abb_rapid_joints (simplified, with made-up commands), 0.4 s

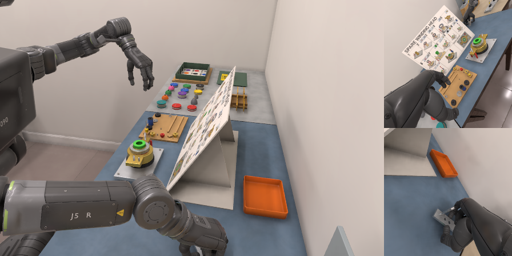R joints 108 49 -116 73 90 -37 6, 667 -349 4, 6 -12 -99, 94 33 2, 9, tips 18 30 106, 18 63 108, 6 44 65, -10 41 58, -22 41 52. L joints 92 76 -60 121 94 -75 11, 435 273 162, 0 0 -100, -81 58 0, 61, tips 15 -9 124, 24 -85 126, 6 -85 125, -10 -40 66, -21 -40 59. Torso joints 193. Base. Camera 619 -703 533, 2 87 -50, 100 -1 3
T_ROB_R: MoveAbsJ [108.4,49.1,-115.9,72.8,90.4,-37.0,5.9], v10, fine, tool0;
T_ROB_R: g_MoveTo 8.7;
T_ROB_R: Set_thumb [17.5,30.1,106.2];
T_ROB_R: Set_index [17.7,63.3,107.7];
T_ROB_R: Set_middle [6.1,44.3,64.6];
T_ROB_R: Set_ring [-9.9,41.4,57.6];
T_ROB_R: Set_little [-21.8,41.0,52.4];
T_ROB_L: MoveAbsJ [92.0,75.9,-59.7,121.0,94.3,-74.9,10.8], v10, fine, tool0;
T_ROB_L: g_MoveTo 60.9;
T_ROB_L: Set_thumb [15.4,-9.0,124.4];
T_ROB_L: Set_index [24.3,-85.1,125.6];
T_ROB_L: Set_middle [6.2,-84.8,125.3];
T_ROB_L: Set_ring [-9.7,-39.9,66.2];
T_ROB_L: Set_little [-20.9,-39.5,59.2];
Set_torso [193.0];
Set_base [0.0,0.0,0.0];

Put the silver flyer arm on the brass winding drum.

T_ROB_R: MoveAbsJ [111.6,52.8,-115.4,82.2,88.1,-38.8,6.3], v100, fine, tool0;
T_ROB_R: g_MoveTo 4.2;
T_ROB_R: Set_thumb [18.0,31.9,104.7];
T_ROB_R: Set_index [18.6,59.4,105.9];
T_ROB_R: Set_middle [6.1,44.4,64.6];
T_ROB_R: Set_ring [-10.4,40.9,58.2];
T_ROB_R: Set_little [-21.4,41.0,52.2];
T_ROB_L: Set_thumb [15.4,-9.3,124.4];
T_ROB_L: Set_index [24.3,-85.4,125.5];
T_ROB_L: Set_middle [6.3,-84.8,125.3];
T_ROB_L: Set_ring [-9.7,-40.1,65.6];
T_ROB_L: Set_little [-21.6,-39.5,58.6];
